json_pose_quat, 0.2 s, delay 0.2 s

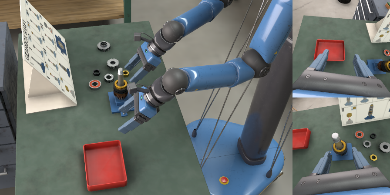R 542 52 139, 67 5 -74, 8 -100 1, 63. L 613 309 188, 66 -11 -74, -17 -99 0, 74. Base. Camera 740 1129 1155, -16 -67 -72, -98 21 3
{"right": {"position": [0.542, 0.052, 0.139], "rotation": [0.011, -0.933, -0.038, -0.358], "gripper": 0.063}, "left": {"position": [0.613, 0.309, 0.188], "rotation": [0.029, 0.930, -0.081, 0.358], "gripper": 0.074}, "base": [0.000, 0.000, 0.000]}

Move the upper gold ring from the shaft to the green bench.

{"right": {"position": [0.585, 0.061, 0.115], "rotation": [0.016, -0.933, -0.041, -0.357]}, "left": {"position": [0.614, 0.309, 0.188]}}
